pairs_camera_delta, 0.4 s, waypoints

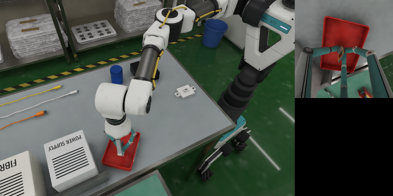R -91 191 742, 1 65 76, 87 37 -33, 6, tips 0 -19 198, 4 2 199, -4 3 199. Base. Camera 729, 5 -63 -78

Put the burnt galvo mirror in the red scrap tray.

position x=+1 y=+0 z=+3 rotation rx=+0.0 ry=-0.1 rz=+0.1 grip=+11 thumb thumb_x=+0 thumb_y=+18 thumb_z=-6 index index_x=-23 index_y=-14 index_z=-12 middle middle_x=+23 middle_y=-14 middle_z=-12 | base forward=+0 left=+0 turn_left=+0.0
